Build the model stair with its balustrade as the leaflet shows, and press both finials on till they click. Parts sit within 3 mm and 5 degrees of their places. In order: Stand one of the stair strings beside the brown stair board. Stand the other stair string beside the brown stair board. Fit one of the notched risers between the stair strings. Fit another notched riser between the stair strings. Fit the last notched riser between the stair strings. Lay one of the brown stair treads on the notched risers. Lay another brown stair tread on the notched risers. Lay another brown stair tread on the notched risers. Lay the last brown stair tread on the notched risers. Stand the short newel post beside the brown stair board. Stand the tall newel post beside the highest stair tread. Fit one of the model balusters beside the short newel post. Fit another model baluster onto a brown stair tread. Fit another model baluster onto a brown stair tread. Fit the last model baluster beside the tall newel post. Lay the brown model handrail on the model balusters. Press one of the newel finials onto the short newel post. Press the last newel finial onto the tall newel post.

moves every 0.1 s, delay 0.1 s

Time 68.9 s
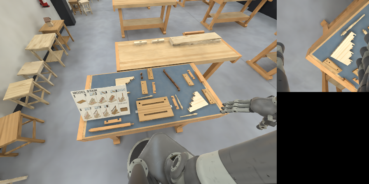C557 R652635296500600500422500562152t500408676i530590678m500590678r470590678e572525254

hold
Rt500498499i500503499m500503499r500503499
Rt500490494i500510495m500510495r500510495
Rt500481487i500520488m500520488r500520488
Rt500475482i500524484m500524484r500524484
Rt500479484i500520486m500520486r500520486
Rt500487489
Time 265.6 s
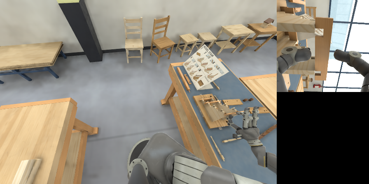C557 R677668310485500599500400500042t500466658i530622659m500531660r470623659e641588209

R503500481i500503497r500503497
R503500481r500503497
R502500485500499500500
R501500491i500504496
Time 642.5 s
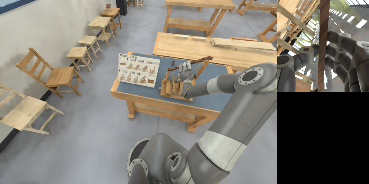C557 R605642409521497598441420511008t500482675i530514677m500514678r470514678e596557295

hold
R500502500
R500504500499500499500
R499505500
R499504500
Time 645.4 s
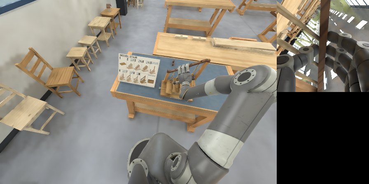C557 R605648409521497598440421511011t500480676i530515678m500515678r470515678e598562298

Rt500497500i500504500m500504500r500504500
R500501500t500494500i500507500m500508500r500508500
Rt500495500
Rt500497500
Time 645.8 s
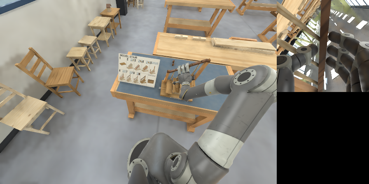C557 R604648409521497598440421511023t500476676i530521678m500522678r470521678e598562298

Ri500502500
hold
Ri500501500
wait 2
R500500496
R499500491
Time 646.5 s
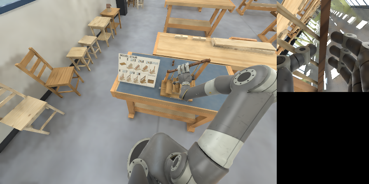C557 R604648408521497598440421511026t500475676i530524678m500524678r470523678e598562298

R497499485
R496497482
R496493481
R496490483
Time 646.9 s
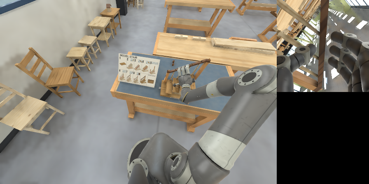C557 R603647401521498598440421511026t500475676i530524678m500524678r470523678e599558294

R497491489
R499492495
R500496499
hold
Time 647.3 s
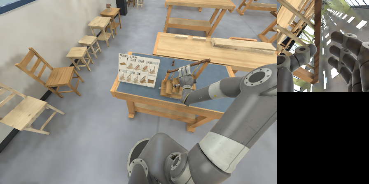C557 R602644398521498598440421511026t500475676i530524678m500524678r470523678e598555292

hold
Rt500496502i500505502m500503501r500505502
Rt500481506i500523504m500519505r500523504
Rt500456506i500557503m500542505r500557502
Rt500442500i500580488m500552501r500580488
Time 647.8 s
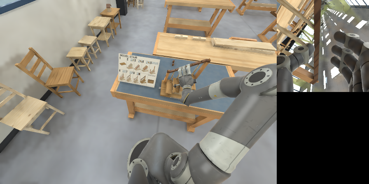C557 R602644398521497598440421511059t500459681i530547683m500541683r470546683e598555292

Rt500448495i500570480m500548495r500570480
Rt500466493i500541481m500531494
Rt500485495m500515496r500516490
Rt500494497i500513490r500512491
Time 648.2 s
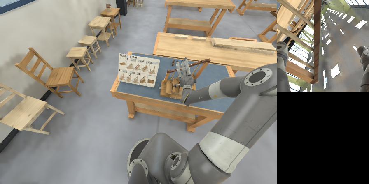C557 R602644398521497598440421511152t500410677i530615665m500589679r470615665e598555292

Rr500509493
R500496500t500507499i500508494m500492499r500508494
R500490500t500511500m500489500
R500481500t500511500m500489500
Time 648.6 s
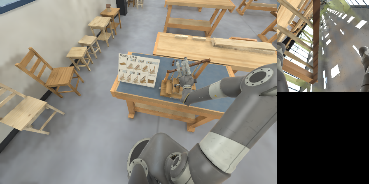C557 R602642398521497598440421511144t500415676i530625657m500582679r470625657e597553291

R500471499t500510499m500489499
R500461499t500508499m500489499
R500452499t500507500m500489500
R500446500t500506500m500488500
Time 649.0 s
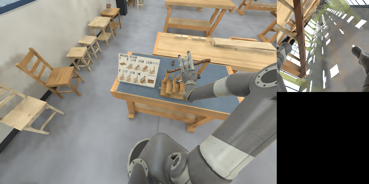C557 R602625398521497598440421511120t500425676i530625657m500569678r470625657e589541281

R500444500t500507500m500487500
R499444500t500507500m500488500
R499444500t500508500m500488500
R500448500t500509500m500488500
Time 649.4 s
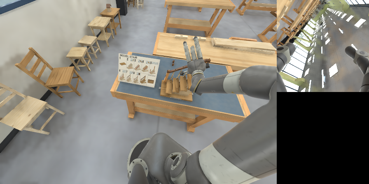C557 R602601398521497598440421511099t500432676i530625657m500554678r470625657e575529266

R500456500t500509500m500488500
R500466500t500510500m500488500
R500477500t500510500m500488500
R500486500t500510500m500489500
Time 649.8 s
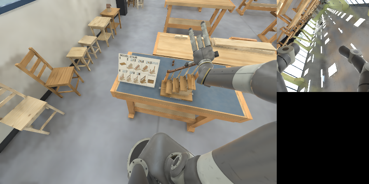C557 R602585398521498598440421511074t500442676i530625657m500540678r470625657e567524257

Rt500509500m500495500
Rt500511500m500496500
Rt500512500
Rt500512500m500498500
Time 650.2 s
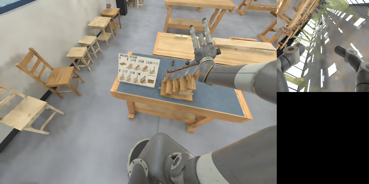C557 R602584398521498598440421511057t500454676i530625657m500534678r470625657e566524256

Rt500508500
Rt500508498i500498502m500486497r500498501 B503500500
Rt500505499i500499500m500499500r500500499 B511500500
Rt500508498i500499501m500491498r500499501 B522500500
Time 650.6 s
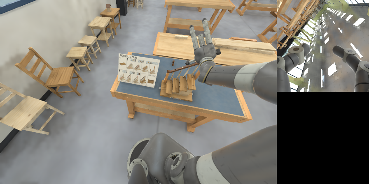C557 R602583398521497598440421511039t500463675i530624658m500526677r470623658e567524257

Rt500502500i500501499m500507501r500502499 B532500500
Ri500504496m500505501 B541500501
R501500501t500499501i500503497 B549500501
B555500501
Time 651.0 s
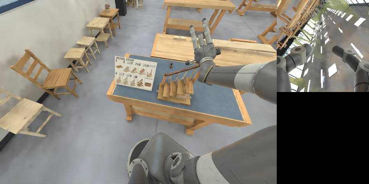C557 R602583398521497598440421511042t500466675i530622659m500531678r470624658e567524256

Ri500504497r500501499 B560500501
B565500501
Ri500502498 B567500502
B566500502
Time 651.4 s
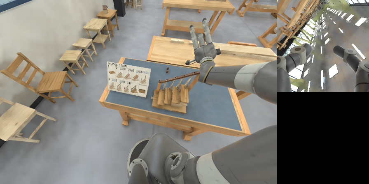C557 R602584398521497598440421511043t500465676i530625657m500532678r470623658e566524256

Rr500502498 B565500501
B562500501
B557500501
B551500501
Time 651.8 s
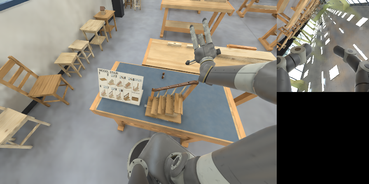C557 R602584398521498598440421511043t500465676i530625657m500532678r470623659e566524255

B544500501
B536500501
B526500500
B516500500
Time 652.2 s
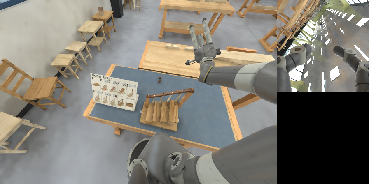C557 R602584398521498598440421511043t500465676i530625657m500532678r470623659e566524255

hold
hold
hold
hold
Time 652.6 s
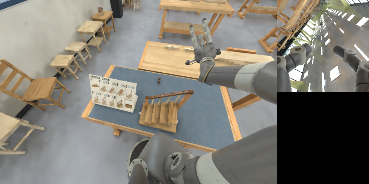C557 R602583398521497598440421511043t500465676i530625657m500532678r470623659e567524256

hold
hold
hold
hold
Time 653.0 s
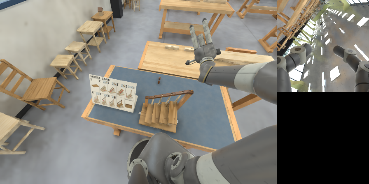C557 R602584398521497598440421511043t500465676i530625657m500532678r470623659e567524256

R500501501
R501504504498500501500
R502509510496500501500
R504517518493500502500
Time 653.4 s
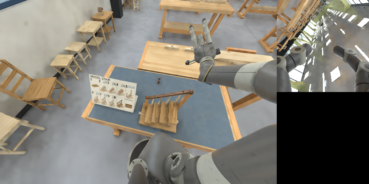C557 R603586400521500598440421513043t500465676i530625657m500532678r470623659e568525258

R505526526490500503500
R504535532486500504500
R503542536483499504500
R501547536481498504500
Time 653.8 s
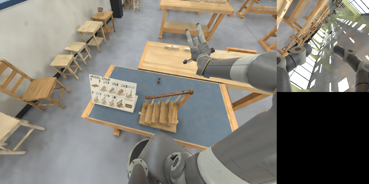C557 R604601414520521596444422528043t500465676i530625657m500532678r470623659e574530269

R498550533480498504500
R494551529480498503500
R490552526479497503500
R487553522479496503500
